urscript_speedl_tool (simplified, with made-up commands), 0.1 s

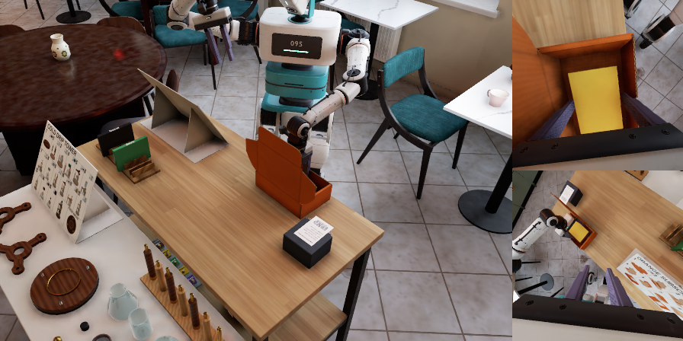R -110 699 1465, 27 95 -18, -92 31 23, 40. L 148 1097 1235, 0 100 0, 75 0 66, 112. Base. Camera 1943, 0 64 77, 100 -1 0

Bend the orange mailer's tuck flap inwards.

right: speedl(in_tool([0.000, 0.000, 0.000, 0.00, 0.00, 0.00]), a=5)
right: rq_move(176)
left: speedl(in_tool([0.005, 0.020, -0.281, 0.00, 0.00, 0.00]), a=5)
left: rq_move(32)
set_base([0.000, 0.000, 0.00])
